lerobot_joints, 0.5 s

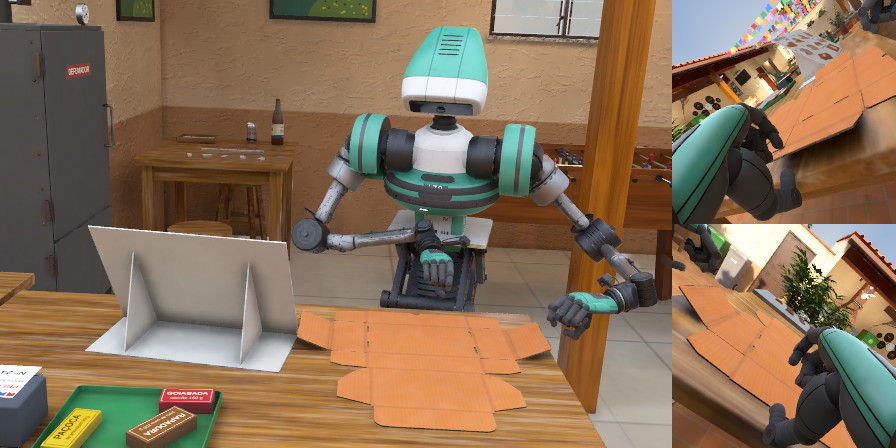R joints 29 30 -86 132 -43 -76 71, 323 71 827, 52 20 -83, 77 31 56, 31, tips 16 16 107, 16 79 107, 7 44 74, -10 40 66, -21 39 60. L joints -6 45 19 92 119 -71 -84, 435 343 819, 31 -50 -81, -42 69 -59, 14, tips 17 -26 107, 17 -68 108, 6 -43 74, -10 -40 66, -22 -39 60. Torso joints 220. Base. Camera 2045 276 1461, -93 -27 -26, -29 96 4
{"right_j1.pos": 28.7, "right_j2.pos": 29.7, "right_j3.pos": -86.1, "right_j4.pos": 132.3, "right_j5.pos": -43.5, "right_j6.pos": -76.0, "right_j7.pos": 70.7, "right_grip.pos": 32, "right_thumb_x.pos": 16.1, "right_thumb_y.pos": 15.6, "right_thumb_z.pos": 107.0, "right_index_x.pos": 15.9, "right_index_y.pos": 78.9, "right_index_z.pos": 107.5, "right_middle_x.pos": 6.5, "right_middle_y.pos": 43.6, "right_middle_z.pos": 74.2, "right_ring_x.pos": -9.7, "right_ring_y.pos": 39.9, "right_ring_z.pos": 66.3, "right_little_x.pos": -20.9, "right_little_y.pos": 39.0, "right_little_z.pos": 59.8, "left_j1.pos": -6.2, "left_j2.pos": 44.7, "left_j3.pos": 18.7, "left_j4.pos": 92.0, "left_j5.pos": 118.6, "left_j6.pos": -70.9, "left_j7.pos": -84.0, "left_grip.pos": 15, "left_thumb_x.pos": 16.8, "left_thumb_y.pos": -26.5, "left_thumb_z.pos": 106.9, "left_index_x.pos": 17.2, "left_index_y.pos": -67.8, "left_index_z.pos": 107.8, "left_middle_x.pos": 6.2, "left_middle_y.pos": -43.4, "left_middle_z.pos": 74.1, "left_ring_x.pos": -9.7, "left_ring_y.pos": -40.2, "left_ring_z.pos": 66.4, "left_little_x.pos": -21.6, "left_little_y.pos": -39.0, "left_little_z.pos": 60.0, "t1.pos": 220.4, "forward.pos": 0.0, "left.pos": 0.0, "turn_left.pos": 0.0}

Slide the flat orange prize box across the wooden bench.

{"right_j1.pos": 28.7, "right_j2.pos": 29.7, "right_j3.pos": -86.1, "right_j4.pos": 132.2, "right_j5.pos": -43.4, "right_j6.pos": -76.0, "right_j7.pos": 70.7, "right_grip.pos": 32, "right_thumb_x.pos": 16.6, "right_thumb_y.pos": 15.5, "right_thumb_z.pos": 107.1, "right_index_x.pos": 15.9, "right_index_y.pos": 78.9, "right_index_z.pos": 107.9, "right_middle_x.pos": 6.5, "right_middle_y.pos": 43.6, "right_middle_z.pos": 74.1, "right_ring_x.pos": -10.6, "right_ring_y.pos": 39.9, "right_ring_z.pos": 66.4, "right_little_x.pos": -21.4, "right_little_y.pos": 39.1, "right_little_z.pos": 59.8, "left_j1.pos": -6.2, "left_j2.pos": 44.6, "left_j3.pos": 18.7, "left_j4.pos": 91.9, "left_j5.pos": 118.5, "left_j6.pos": -70.9, "left_j7.pos": -84.1, "left_grip.pos": 15, "left_thumb_x.pos": 16.7, "left_thumb_y.pos": -25.6, "left_thumb_z.pos": 106.5, "left_index_x.pos": 17.0, "left_index_y.pos": -67.1, "left_index_z.pos": 108.0, "left_middle_x.pos": 6.2, "left_middle_y.pos": -43.5, "left_middle_z.pos": 74.6, "left_ring_x.pos": -10.2, "left_ring_y.pos": -40.2, "left_ring_z.pos": 66.3, "left_little_x.pos": -21.4, "left_little_y.pos": -39.1, "left_little_z.pos": 60.1, "t1.pos": 220.3, "forward.pos": 0.1, "left.pos": 0.0, "turn_left.pos": 0.0}
